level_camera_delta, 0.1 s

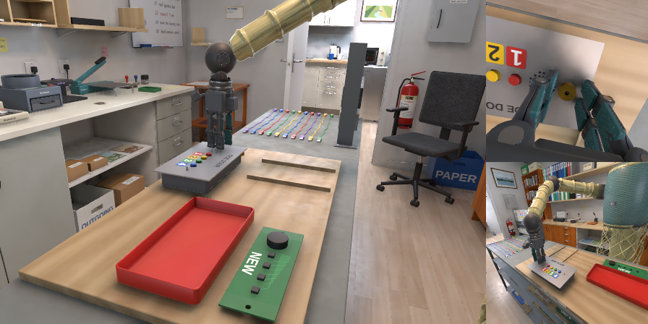R -59 280 949, 0 100 0, 41 0 91, 38. Camera 367, 1 34 94, 100 -3 0

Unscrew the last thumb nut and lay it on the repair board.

R500499500500554500500
